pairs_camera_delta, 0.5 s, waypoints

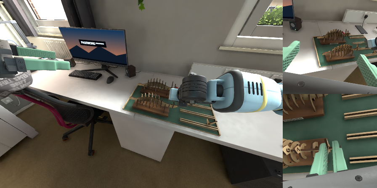R 190 32 496, 13 22 97, 98 14 -16, 11. L -238 -97 263, 60 -18 78, 76 43 -49, 110. Base. Camera 1181, 0 -76 -65

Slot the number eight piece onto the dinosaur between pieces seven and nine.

R: position x=+58 y=+8 z=-23 rotation rx=+0.1 ry=-18.3 rz=-15.9 grip=+25 | L: position x=+0 y=+0 z=+0
